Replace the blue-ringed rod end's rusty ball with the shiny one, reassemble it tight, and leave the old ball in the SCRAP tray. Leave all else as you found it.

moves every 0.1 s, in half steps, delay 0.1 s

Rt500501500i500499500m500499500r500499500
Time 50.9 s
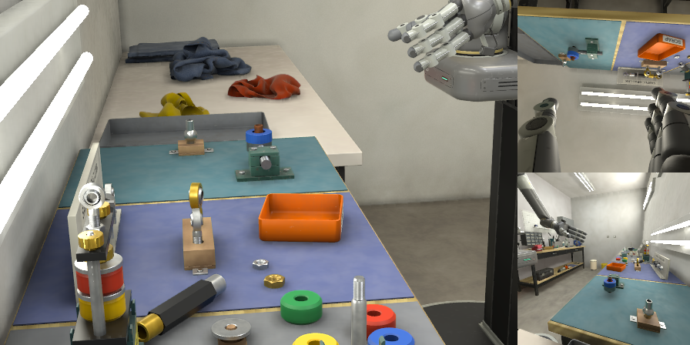C518 R571571673409540496505503400152t500408676i530590678m500590678r470590678e628471743

R494504504499500497500t500509500i500491500m500491500r500491500
R483508510495502491500t500512500i500488500m500488500r500488500
R466514518491504485500t500511499i500489499m500489499r500489499
R454520526489506480500t500508499i500490499m500490499r500490499
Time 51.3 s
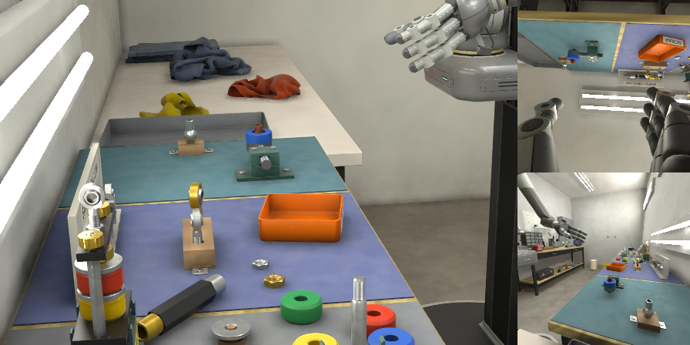C518 R569573674410544496504500400139t500417677i530580679m500580679r470580679e628471745

R443526530487508475500t500507500i500489500m500489500r500489500
R438530532487510470500t500506500i500488500m500488500r500488500
R435530533485510469500t500507500i500495500m500495500r500495500
R435530533485512469500t500507499i500495500m500495500r500495500
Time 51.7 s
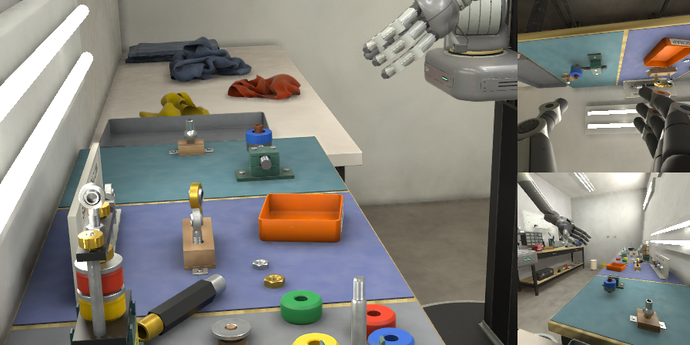C518 R556579681420560497496491401118t500425676i530566678m500566678r470566678e626470752

R436530535487512470500t500508499
R435530535490512469500t500504501i500494500m500494500r500494500
R435532535490514469500t500501500i500499500m500499500r500499500
R435532533489514471500t500504500i500497500m500497500r500497500
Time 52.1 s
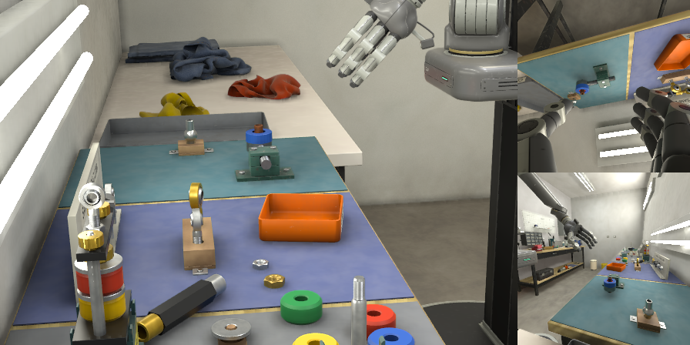C518 R542587688436577498483484403106t500432676i530562678m500562678r470562678e624470756

R435530533491514472500t500502499i500502500m500502500r500502500
R437528534491516472500
R437530534491516472500
R435532533493516471500
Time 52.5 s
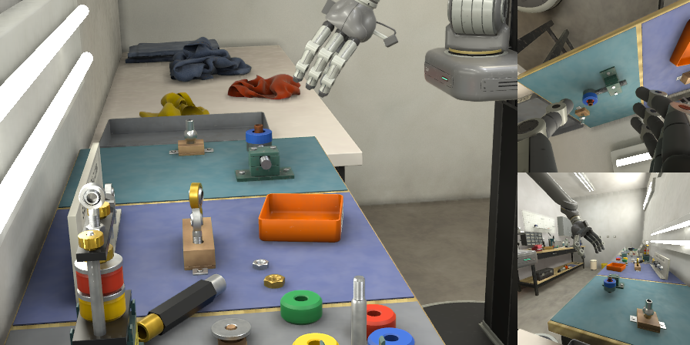C518 R529594696454589499468482407105t500434676i530563678m500563678r470563678e618471750

R433532534493516471500
R434534532493518471500
R435534533495518472500
R435534533498518471500
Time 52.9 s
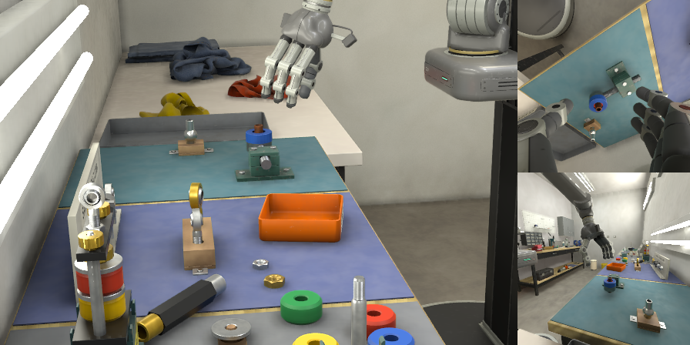C518 R514601703474597499452487413106t500434676i530563678m500563678r470563678e605475740

R438532532497516472500
R441530529498516475500
R452524525498514479500e433540479
R466518518500510485500
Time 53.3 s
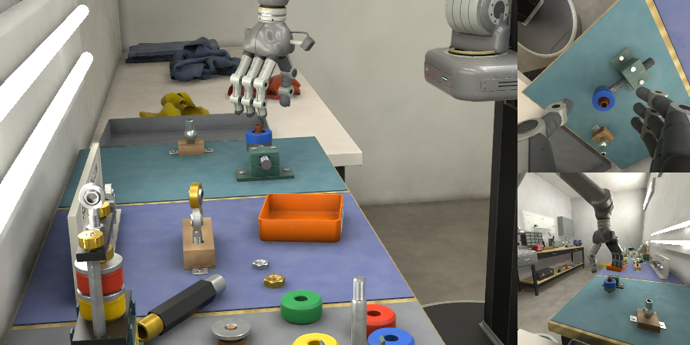C518 R501608710495600500440497420106t500434676i530563678m500563678r470563678e586483734

R483510510501504492500
R493502506
hold
hold
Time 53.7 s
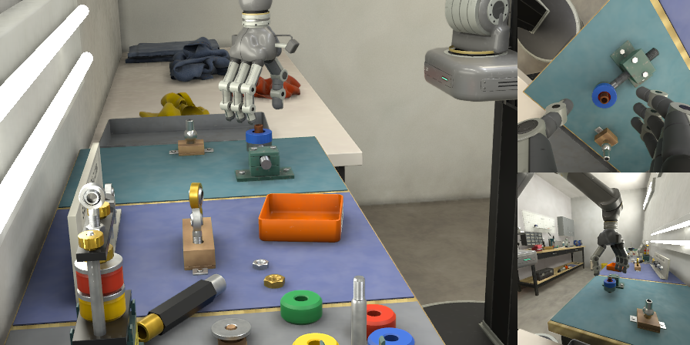C518 R498610712500600500438501422106t500434676i530563678m500563678r470563678e579488732

hold
R500508500500518500500t500509500i500492500m500492500r500492500
R500516500497538501500t500513500i500488500m500488500r500488500
R500514500497566501500i500488500m500488500r500488500
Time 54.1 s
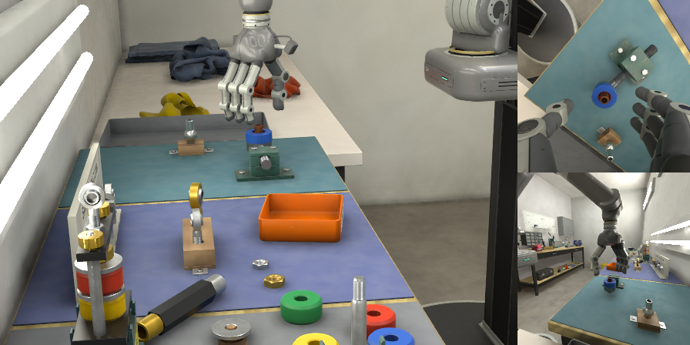C518 R498611712500600500430500428099t500438676i530560678m500560678r470560678e579488731

R499508502500590500500i500495500m500495500r500495500
R500504500500602500500t500504500i500495500m500495500r500495500
R500504500500604500500t500494500i500499500m500499500r500499500
R500504500500604500500t500504500i500493500m500493500r500493500e511512461
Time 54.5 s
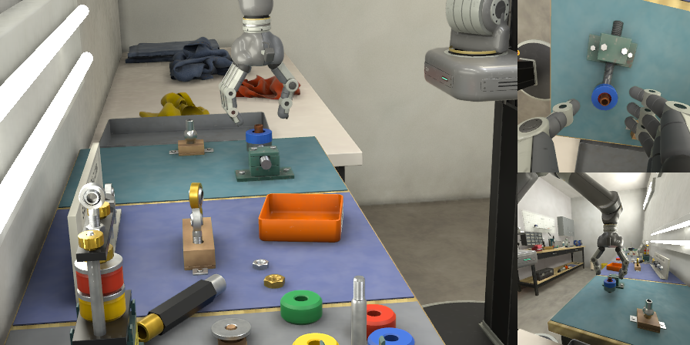C518 R498613712500600500401500489081t500446676i530551678m500551678r470551678e579490727

R500504500500604500500t500503500i500498500m500498500r500498500
R501504498500604500500t500511500i500496500m500496500r500496500
R500504500500604500500t500503500i500501500m500501500r500501500
R499504502500602500500
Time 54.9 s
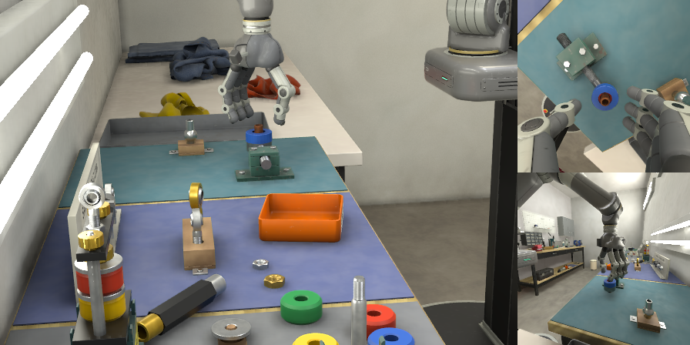C518 R498614712500600500423500563073t500450676i530547678m500547678r470547678e582493718

R500504500500602500500t500498500e510524457
R500504500500604500500
R500504500500604500500
R500504500500602500500
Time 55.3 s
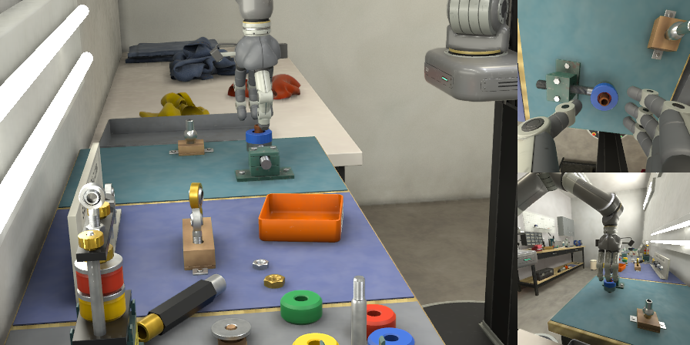C518 R498615712500600500491500600075t500450676i530548678m500548678r470548678e584498709

R500506500500602500500
R500506500500604500500e511540450
R500504500500604500500
R500504500500602500500
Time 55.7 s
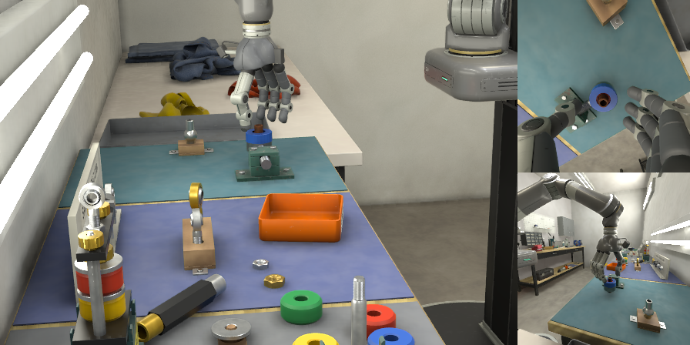C518 R498616712500600500565500576075t500450676i530548678m500548678r470548678e586505699

R499504502500602500500
R499506502500604500500
R500506500500600500500
R500512500500576500500
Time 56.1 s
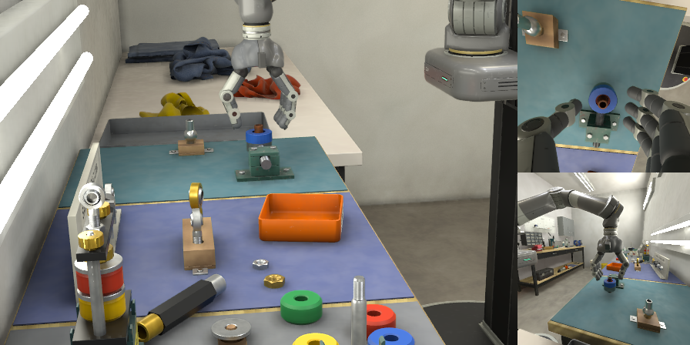C518 R497617712500600500600500507075t500450676i530548678m500548678r470548678e588515689

R498516499498546499500
R499512502498522499500
hold
hold
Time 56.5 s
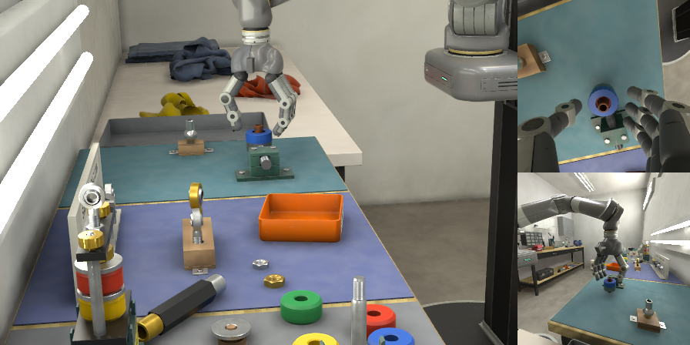C518 R497619712500600499597500475075t500450676i530548678m500548678r470548678e588522685

hold
R497510501t500504500i500496500m500496500r500496500
R497520503503498499500t500512500i500488500m500488500r500488500
R497520503t500512500i500488500m500488500r500488500
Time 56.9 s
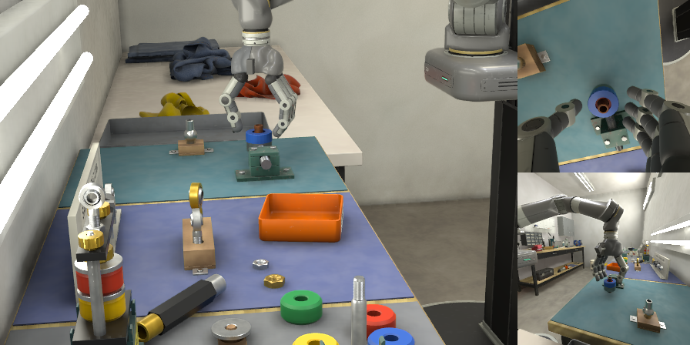C518 R497621712500600500597500476072t500451676i530547678m500547678r470547678e588523685

R499514502t500512500i500488500m500488500r500488500
R500506500t500512500i500488500m500498500r500488500
R500502500t500499500i500488500m500501500r500488500
R500502500t500499500i500488500r500488500
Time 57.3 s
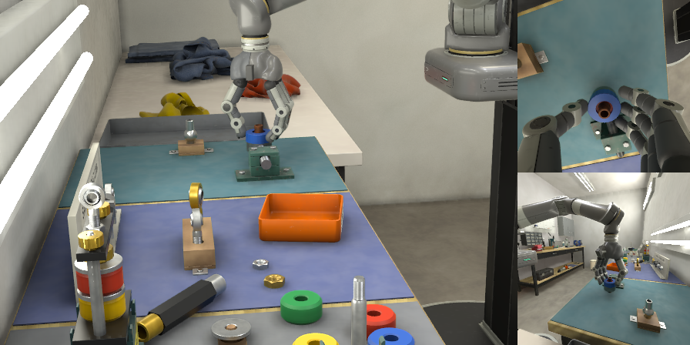C518 R497623712500600500597500477054t500462676i530531678m500539678r470531678e587525684

Ri500488500r500488500
Rt500514497i500497499m500494499r500498499
Rt500526493i500495497m500487498r500495497
Rt500535488i500491495m500483496r500490495
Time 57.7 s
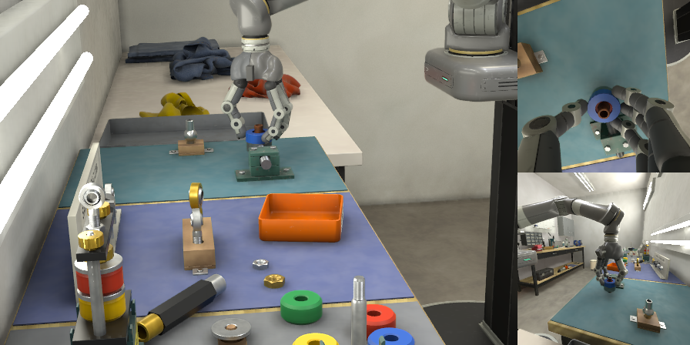C518 R497623712500600500597500477053t500462676i530523678m500538678r470524679e587525684

R502500501500498500500t500532489i500489495r500488495
R502498501500484500500t500532488i500487495m500480495r500486495
R502498501500464500500t500531489m500480496r500487496
R502498501500434500500r500488496
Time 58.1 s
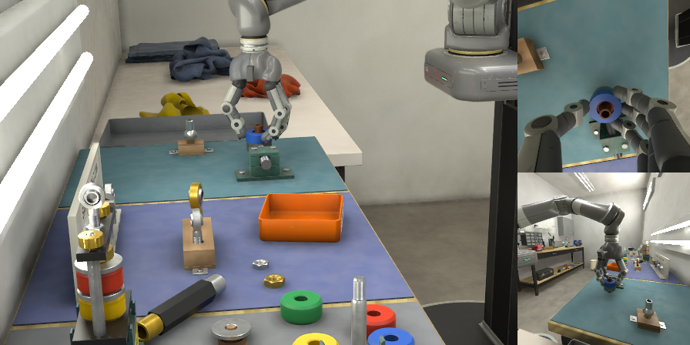C518 R496623712500600500599500485050t500465675i530523677m500539678r470523677e586524685

R502498501500404500500i500485495r500490497
R502498501500390500500e493452536
R502498501500388500500
R504498502500390500500
